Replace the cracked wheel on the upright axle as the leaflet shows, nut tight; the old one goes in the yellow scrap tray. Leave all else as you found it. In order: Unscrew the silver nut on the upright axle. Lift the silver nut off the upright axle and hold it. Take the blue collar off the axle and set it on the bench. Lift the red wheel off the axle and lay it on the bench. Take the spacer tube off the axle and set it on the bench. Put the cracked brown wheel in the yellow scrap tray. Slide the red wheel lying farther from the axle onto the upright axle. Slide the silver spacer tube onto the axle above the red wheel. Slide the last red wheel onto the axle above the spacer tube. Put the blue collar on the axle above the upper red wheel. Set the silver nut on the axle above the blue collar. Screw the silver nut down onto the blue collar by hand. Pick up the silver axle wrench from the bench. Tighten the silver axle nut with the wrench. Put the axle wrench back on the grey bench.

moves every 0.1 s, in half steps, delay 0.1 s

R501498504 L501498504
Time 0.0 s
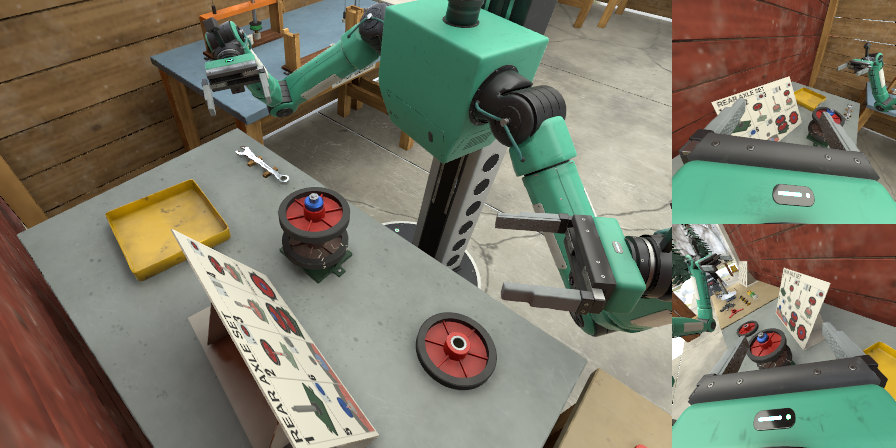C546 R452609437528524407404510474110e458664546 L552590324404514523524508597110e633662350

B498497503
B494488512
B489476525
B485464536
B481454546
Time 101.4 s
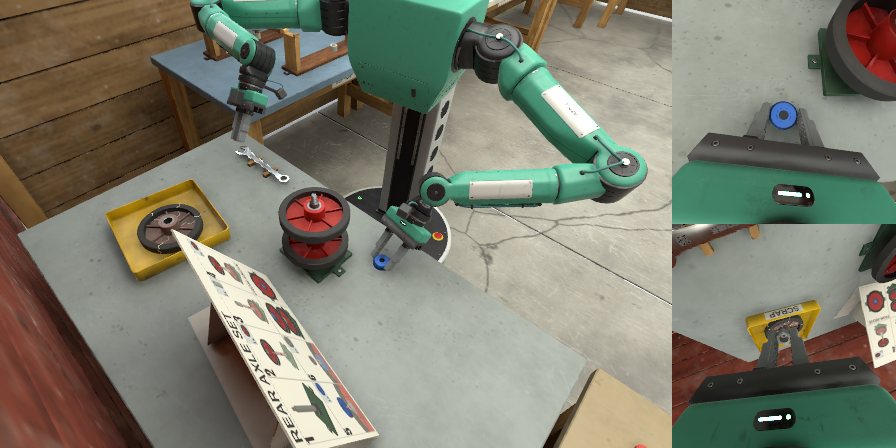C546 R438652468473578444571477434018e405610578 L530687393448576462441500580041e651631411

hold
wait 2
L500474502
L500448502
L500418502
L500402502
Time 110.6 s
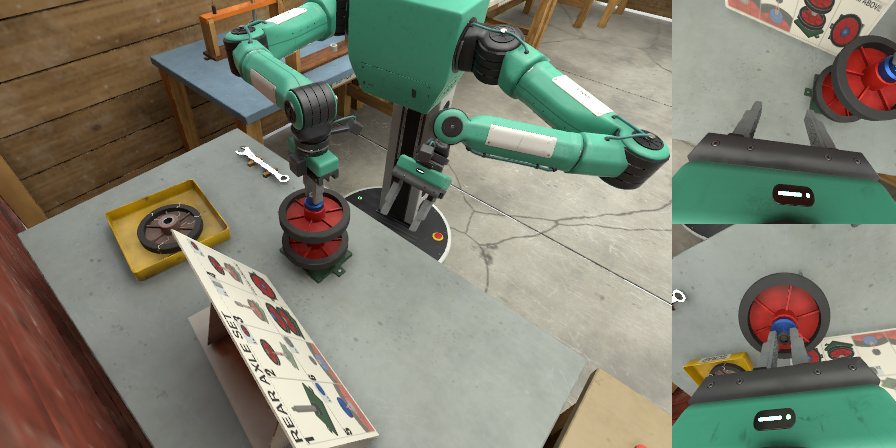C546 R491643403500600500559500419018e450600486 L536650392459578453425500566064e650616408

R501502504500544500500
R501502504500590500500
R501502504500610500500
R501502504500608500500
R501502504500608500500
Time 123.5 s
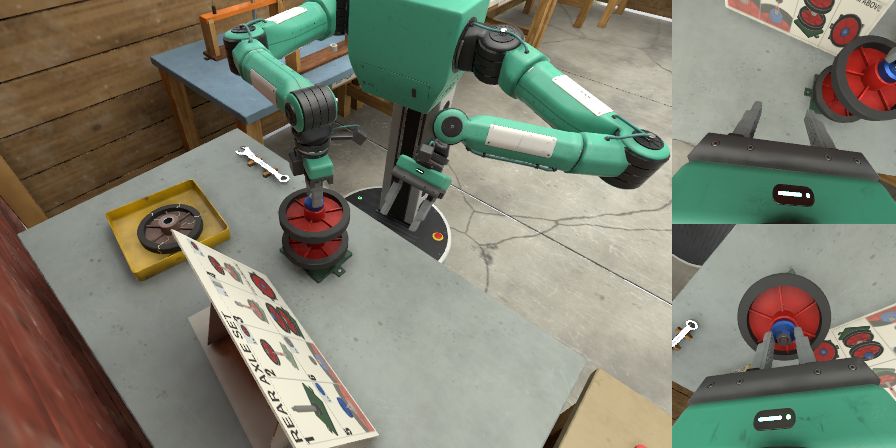C546 R491644403500600500544500410030e450599486 L536650392459578453425500566064e650616407

R499498504500390500500
R501498504500388500500
R500498502500394500500
R500498502500426500500
R499498504500468500500
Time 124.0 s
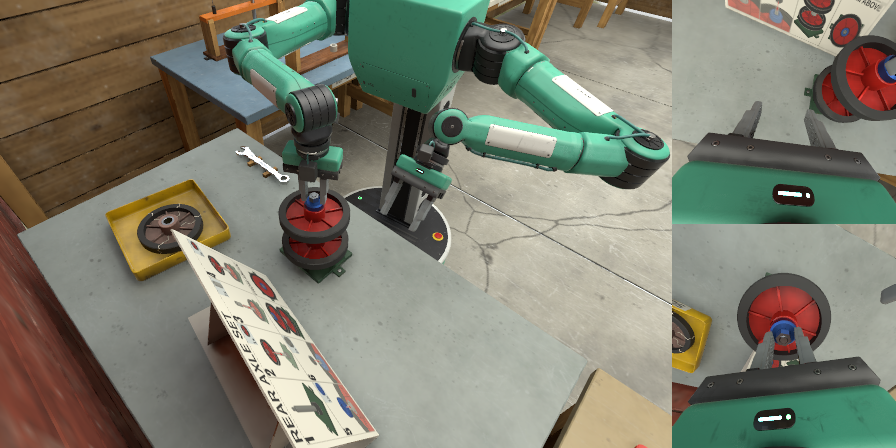C546 R491644403500600500599500485030e450599486 L536650392459578453425500566064e650616407

hold
R499496502500500500470
hold
R500498502
hold
R500498502500504498500
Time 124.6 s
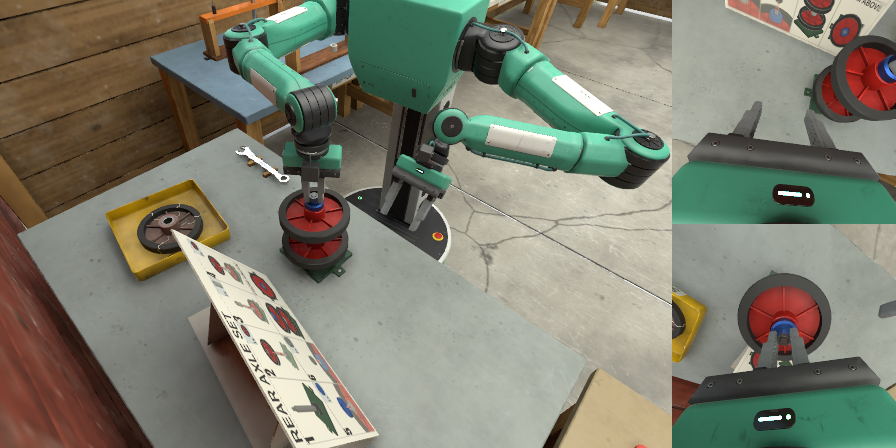C546 R491644403500600500600500492018e450599486 L536650392459578453425500566064e650616407

R500498502500536500500
R500498502500580500500
R500498502498604500500
R500498502498610500500e503510497
R500498502500610500500
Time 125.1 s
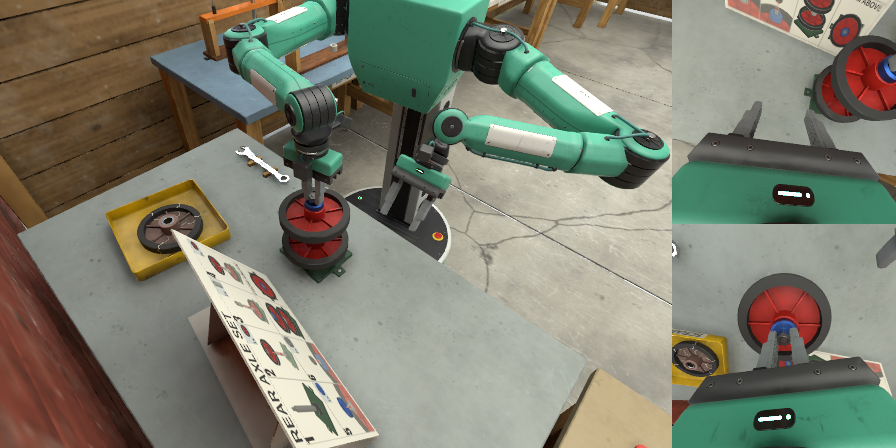C546 R491644403500600500580500439018e450599486 L536650392459578453425500566064e650616407

R500498502500612500500
R500498502500610500500
R499498502500612500500
R499498502500610500500
R499498502500610500500
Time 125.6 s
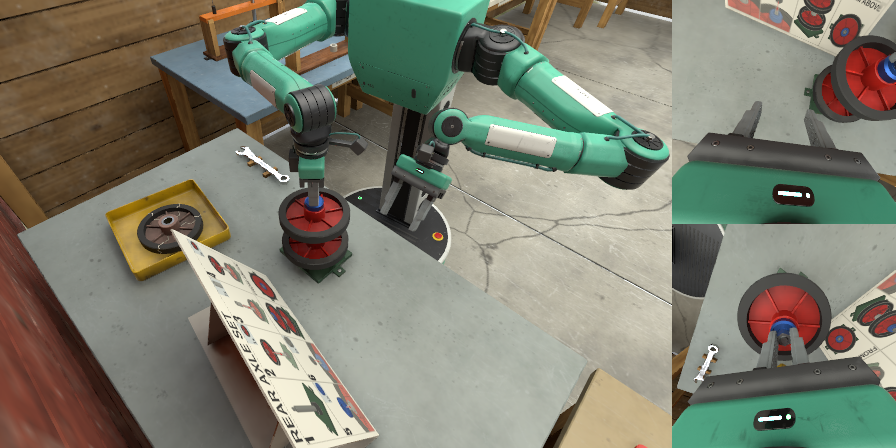C546 R491644403500600500490500400018e450600486 L536650392459578453425500566064e650617407

R500498502500608502500
R501498504500610502500
R501498504500610500500
R501498504500610500500
R501498504500610500500e503508497
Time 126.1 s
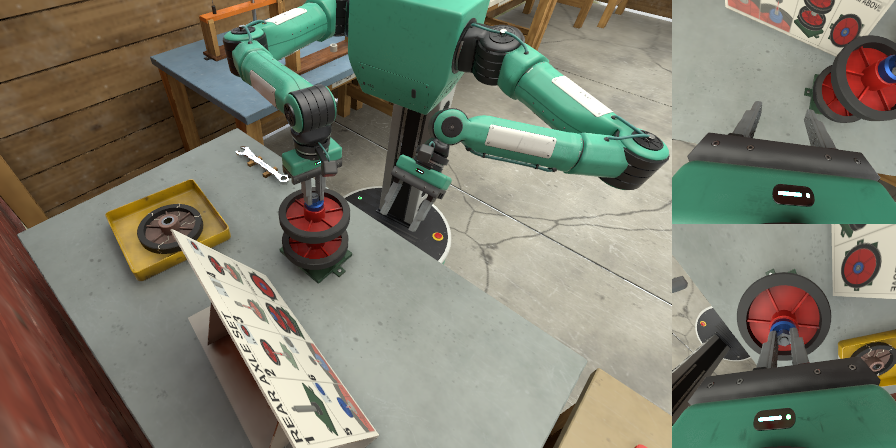C546 R491645403500600500410500455018e450600486 L536650392459578453425500566064e650617407

R501498504500608500500
R501498504500610500500
R501498504500608500500
R501498504500610500500
R501498504500610500500
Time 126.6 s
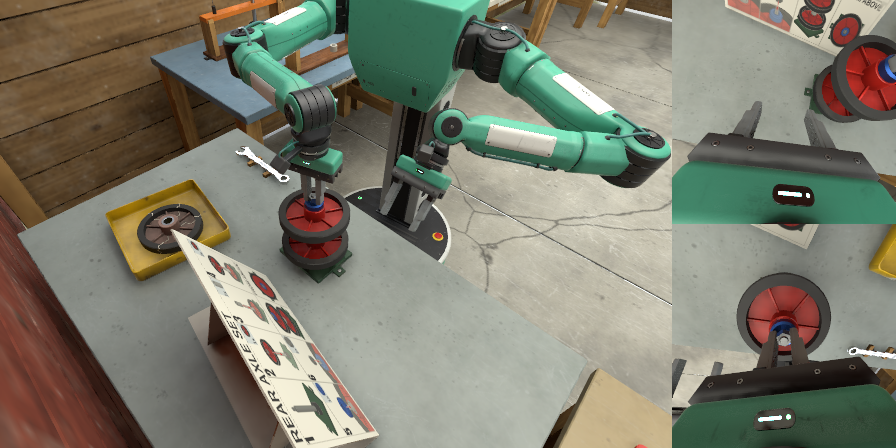C546 R491645403500600500414500551018e450601486 L536650392459578453425500566064e650615408

R501498504500610500500
R501498504500610500500
R501498504500610500500
R501498504500610500500
R501498504500610500500
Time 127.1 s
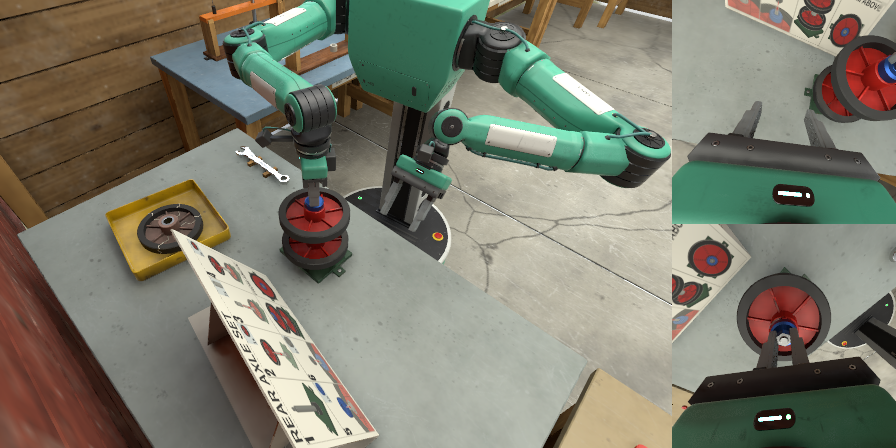C546 R491645403500600500497500600018e450601486 L536650392459578453425500566064e650615408

R501498504500606500500
R501498504500574500500
hold
hold
R500498502500500500500
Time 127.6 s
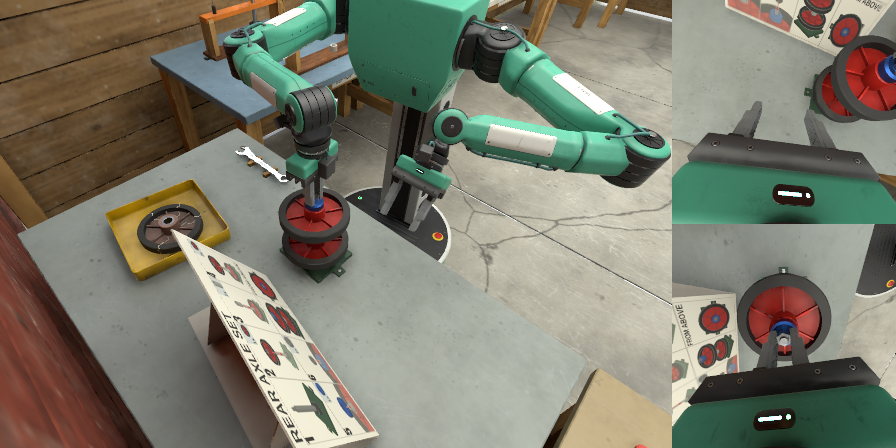C546 R491645403500600500557500582018e450602486 L536650392459578453425500566064e650615408

hold
R500498502500500500512
hold
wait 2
R499498504500496500500
R499498504500462500500
